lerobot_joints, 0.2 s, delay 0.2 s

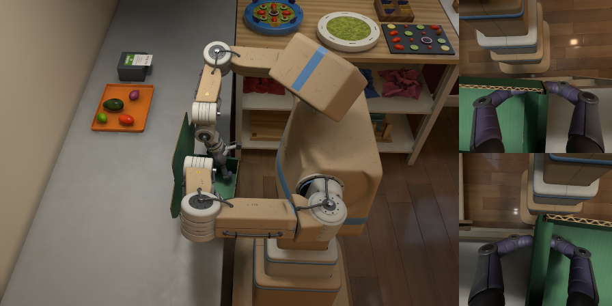R joints 97 10 -110 100 -70 22 89, 268 -115 4, -36 0 -93, -1 100 1, 5, tips 0 -10 128, 0 12 129. L joints 100 12 -109 104 -70 25 92, 263 120 26, -37 -1 -93, -1 100 -1, 21, tips 0 19 130, 0 -19 129. Torso joints 436. Base. Camera 225 843 1219, 3 -65 -76, -100 -5 0
{"right_j1.pos": 96.5, "right_j2.pos": 9.5, "right_j3.pos": -109.9, "right_j4.pos": 100.1, "right_j5.pos": -70.2, "right_j6.pos": 21.8, "right_j7.pos": 89.2, "right_grip.pos": 4, "right_thumb_x.pos": 0.0, "right_thumb_y.pos": -9.9, "right_thumb_z.pos": 128.0, "right_index_x.pos": 0.0, "right_index_y.pos": 11.7, "right_index_z.pos": 129.2, "left_j1.pos": 99.7, "left_j2.pos": 11.5, "left_j3.pos": -109.1, "left_j4.pos": 103.8, "left_j5.pos": -70.0, "left_j6.pos": 24.7, "left_j7.pos": 92.3, "left_grip.pos": 17, "left_thumb_x.pos": 0.0, "left_thumb_y.pos": 18.7, "left_thumb_z.pos": 129.5, "left_index_x.pos": 0.0, "left_index_y.pos": -19.4, "left_index_z.pos": 128.8, "t1.pos": 436.4, "forward.pos": 0.0, "left.pos": 0.0, "turn_left.pos": 0.0}

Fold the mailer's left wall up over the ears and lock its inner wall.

{"right_j1.pos": 95.2, "right_j2.pos": 9.0, "right_j3.pos": -111.2, "right_j4.pos": 98.1, "right_j5.pos": -70.0, "right_j6.pos": 22.5, "right_j7.pos": 87.5, "right_grip.pos": 0, "right_thumb_x.pos": 0.0, "right_thumb_y.pos": -0.2, "right_thumb_z.pos": 122.1, "right_index_x.pos": 0.0, "right_index_y.pos": -7.1, "right_index_z.pos": 118.7, "left_j1.pos": 99.7, "left_j2.pos": 11.7, "left_j3.pos": -109.2, "left_j4.pos": 103.8, "left_j5.pos": -70.1, "left_j6.pos": 24.7, "left_j7.pos": 92.4, "left_grip.pos": 5, "left_thumb_x.pos": 0.0, "left_thumb_y.pos": 9.8, "left_thumb_z.pos": 124.5, "left_index_x.pos": 0.0, "left_index_y.pos": 2.3, "left_index_z.pos": 116.3, "t1.pos": 435.7, "forward.pos": 0.0, "left.pos": 0.1, "turn_left.pos": 0.0}
